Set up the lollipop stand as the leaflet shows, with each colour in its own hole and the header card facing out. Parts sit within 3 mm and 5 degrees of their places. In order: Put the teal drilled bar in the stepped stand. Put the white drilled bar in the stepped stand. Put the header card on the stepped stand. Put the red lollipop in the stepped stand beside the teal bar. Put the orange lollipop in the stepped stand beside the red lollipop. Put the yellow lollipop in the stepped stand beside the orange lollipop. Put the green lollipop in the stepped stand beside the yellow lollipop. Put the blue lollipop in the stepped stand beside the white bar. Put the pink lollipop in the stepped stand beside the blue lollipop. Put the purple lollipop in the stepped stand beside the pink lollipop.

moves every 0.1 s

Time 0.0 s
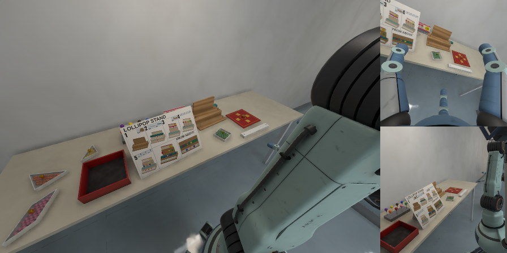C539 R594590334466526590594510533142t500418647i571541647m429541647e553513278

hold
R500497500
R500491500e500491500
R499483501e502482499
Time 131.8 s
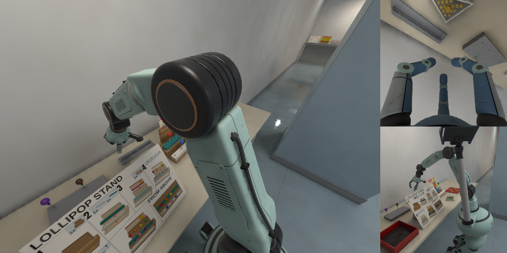C539 R414615351459589520444493418037t500473647i523513646m477513647e503523293

R457504473501492500500
R456504472501492500500
R458504472501493500500
R458505472501492500500
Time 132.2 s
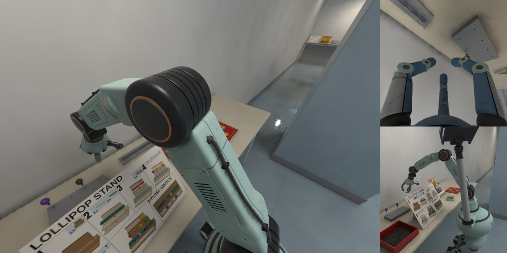C539 R395617339458589517453495412037t500473647i523513646m477513647e493528292

R458506471501492500500
R460507469501492500500
R464509466501492500500
R467511464501492500500
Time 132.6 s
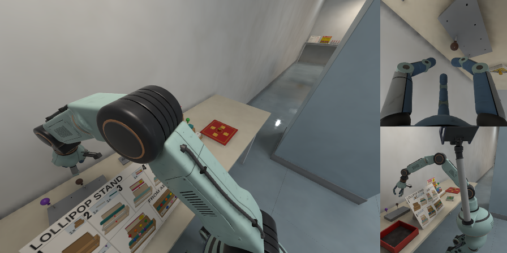C539 R377620325457589513464497407037t500473647i523513646m477513647e482535291

R470513462501492500500
R472516459501492500500
R474517460501492501500
R476518464501493501500
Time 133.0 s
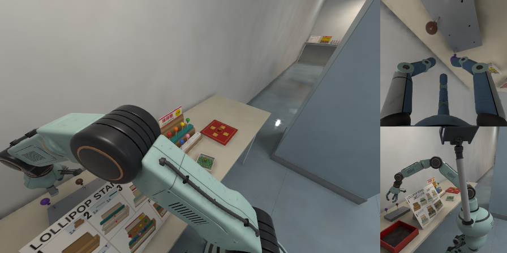C539 R365627307456589510476499403037t500473647i523513646m477513647e473542286

R480519474501495500500
R485520487500497500500
R491515496
R496507499
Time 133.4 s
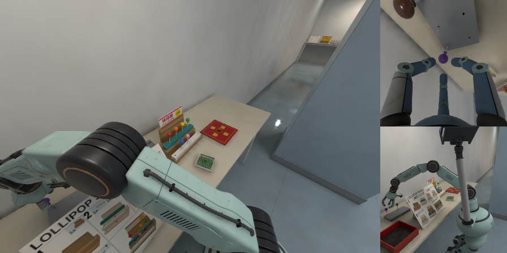C539 R358635300456589508481500402037t500473647i523513646m477513647e466548283

hold
hold
hold
R494511502
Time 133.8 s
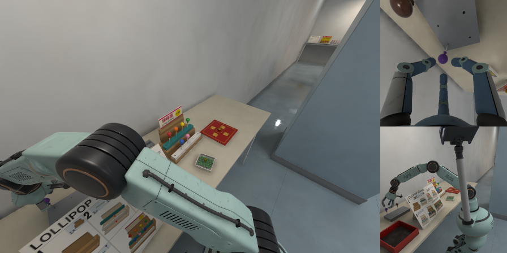C539 R357635300456589508481499402037t500473647i523513646m477513647e466549283

R489521503
R488522503
R490517503
R495510502
